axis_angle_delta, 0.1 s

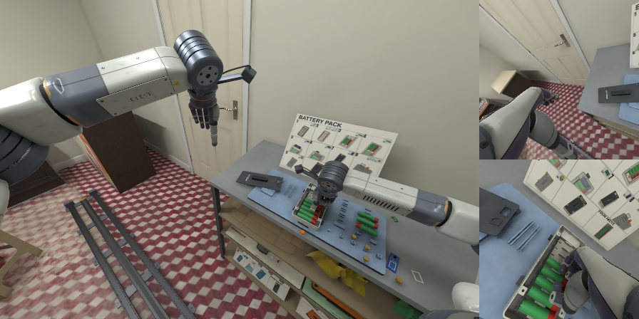R 466 -401 32, -15 18 -97, 62 -75 -23, 8, tips 18 30 107, 18 62 107, 6 43 74, -10 40 66, -21 39 59. L 588 -38 342, 0 0 -100, -100 0 0, 96, tips 15 12 123, 21 -106 124, 4 -106 125, -13 -107 122, -28 -104 102. Base. Camera 134 -18 561, 79 -18 -58, -23 -97 0

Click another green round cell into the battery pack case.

right position: 0.0 -0.2 -0.5; rotation: 0.36 0.89 -0.29 0.6; gripper: 1.3; thumb: 0.0 0.0 0.0; index: -0.2 0.9 0.4; middle: 0.0 0.0 0.0; ring: 0.0 0.0 0.0; little: 0.0 0.0 0.0
left position: 0.1 -0.1 -0.1; rotation: 0.73 0.68 -0.03 0.1
base: 0.0 0.0 0.0
